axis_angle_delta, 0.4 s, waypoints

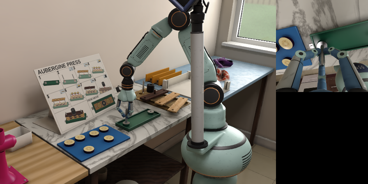R 335 194 63, 0 0 -100, -69 -73 0, 8, tips 0 -12 145, 11 6 146, -11 5 146. Base. Camera -595 1218 721, 60 -72 -36, -75 -65 5

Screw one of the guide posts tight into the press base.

position: 0.1 0.0 0.1; rotation: 0.05 -0.21 0.98 0.6; gripper: 1.3; thumb: 0.0 -0.3 0.0; index: 0.3 0.1 0.0; middle: -0.3 0.1 -0.1
base: 0.0 0.0 0.0
